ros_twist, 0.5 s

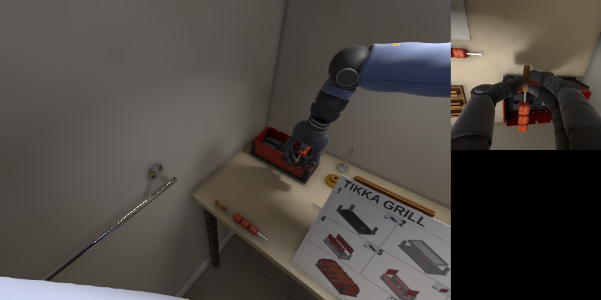R 687 73 125, 3 14 -99, 16 98 14, 6, tips 0 -14 175, 15 15 177, -15 15 177. Base. Camera 129 38 661, 63 36 -69, 50 -87 0

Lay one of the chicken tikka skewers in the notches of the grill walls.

twist: {linear: {x: -0.006, y: 0.004, z: -0.035}, angular: {x: -0.03, y: -0.01, z: -0.04}}
gripper: {position: 0.000}
thumb: {thumb_x: 0.000, thumb_y: 0.000, thumb_z: 0.000}
index: {index_x: 0.000, index_y: 0.000, index_z: 0.000}
middle: {middle_x: 0.000, middle_y: 0.000, middle_z: 0.000}
cmd_vel: {linear: {x: 0.000, y: 0.000}, angular: {z: 0.000}}
